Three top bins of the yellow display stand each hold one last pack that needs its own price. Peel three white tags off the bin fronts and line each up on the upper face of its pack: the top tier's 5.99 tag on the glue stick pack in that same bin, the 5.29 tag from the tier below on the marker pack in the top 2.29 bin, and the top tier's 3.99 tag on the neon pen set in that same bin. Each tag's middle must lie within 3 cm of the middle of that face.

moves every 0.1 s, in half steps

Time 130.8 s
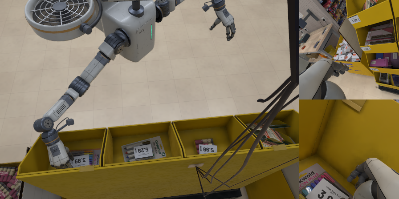C560 R417755310523596487533479408023t515521624i515573626m507543575r490540566l478539559e416731398 L600723485500600500424500565096t515512623i521394624m504394625r487393622l472396602e567702561

R500472502496500499500t500498500i500502500
R499444506492500499500t500486500i500514500
R498422512490500498500t500482500i500518500
R497414520488500498500t500485500
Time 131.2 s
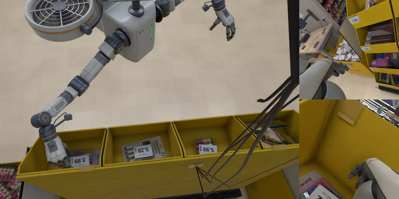C560 R416745311524595482533474409040t515509625i515586626m507543575r490540566l478539559e415731399 L600723485500600500424500565096t515512623i521394624m504394625r487393622l472396602e567702561

R497408530484500499500
R495412542484500499500
R494426550484500497500
R494446552486500498500
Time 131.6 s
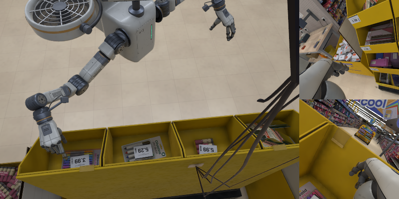C560 R416727318524593471532464412051t515502625i515591626m507543575r490540566l478539559e414732401 L600723485500600500424500565096t515512623i521394624m504394625r487393622l472396602e567702561

R494464550488500498500
R495480542492500499500
R498494522
hold
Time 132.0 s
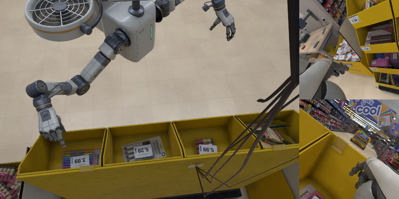C560 R414720328525590464532457415051t515501625i515591626m507543575r490540566l478539559e414736404 L600723485500600500424500565096t515512623i521394624m504394625r487393622l472396602e567702561

R500502500
R500500500
hold
hold
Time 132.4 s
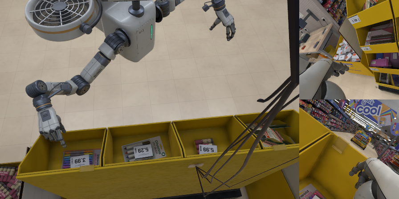C560 R414720328525590464532457415051t515501625i515591626m507543575r490540566l478539559e414736404 L600723485500600500424500565096t515512623i521394624m504394625r487393622l472396602e567702561

hold
hold
hold
hold
